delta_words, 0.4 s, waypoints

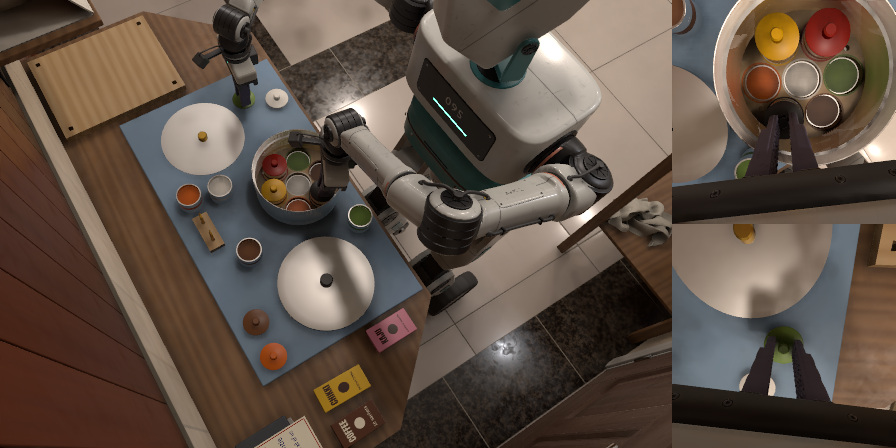R -158 1228 829, 0 100 0, -42 0 91, 24. L 43 1187 563, -11 99 -1, -9 0 100, 14. Base. Camera 1259, 6 93 37, 100 -6 0

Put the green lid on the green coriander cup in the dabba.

R down 1 tipaway 0 close 24 L down 2 open 18 B500500500
